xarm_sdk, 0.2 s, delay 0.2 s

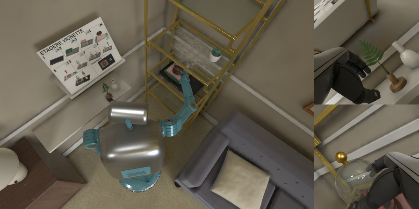R 767 -495 889, 86 41 -30, 43 -90 1, 85, tips 15 -3 125, 20 99 126, 3 94 125. L 442 145 885, 65 37 -66, -57 -34 -75, 42, tips 15 -18 125, 21 -75 126, 4 -76 125. Base. Camera -242 -48 2169, 43 -12 -89, -16 -99 5
right.set_servo_cartesian([766.6, -494.7, 889.0, 177.3, -72.7, 28.4])
right.set_gripper_position(749)
right.move_thumb(15.2, -3.2, 125.0)
right.move_index(20.0, 98.8, 126.3)
right.move_middle(3.4, 94.0, 125.2)
left.set_servo_cartesian([441.6, 144.7, 884.6, -131.6, -0.3, -60.0])
left.set_gripper_position(375)
left.move_thumb(15.0, -18.2, 124.8)
left.move_index(20.8, -75.4, 125.8)
left.move_middle(3.6, -75.7, 125.4)
base.move(0.0, 0.0, 0.0)

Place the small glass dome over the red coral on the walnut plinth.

right.set_servo_cartesian([765.8, -494.6, 866.0, 177.4, -73.2, 28.3])
right.set_gripper_position(612)
right.move_thumb(15.4, 10.8, 126.1)
right.move_index(19.8, 93.8, 127.5)
right.move_middle(3.9, 85.7, 124.3)
left.set_servo_cartesian([441.5, 144.8, 884.6, -131.6, -0.3, -60.0])
left.set_gripper_position(376)
left.move_thumb(15.1, -18.0, 124.8)
left.move_index(20.8, -75.5, 125.8)
left.move_middle(3.6, -75.8, 125.3)
base.move(0.1, 0.0, 0.0)
